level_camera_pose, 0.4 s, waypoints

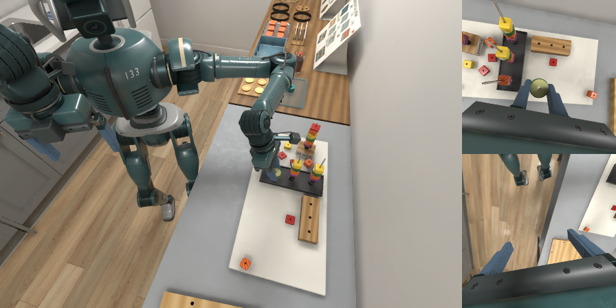R -307 367 275, 0 100 0, 98 0 18, 110. L 129 603 359, 36 92 -15, -37 0 -93, 32. Base. Camera 1659, -1 81 58, 100 1 0
R423592319500600500598500518110 L532651340536592485463500407032 B500500500

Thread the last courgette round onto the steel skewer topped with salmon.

L533643360537592489472500404030
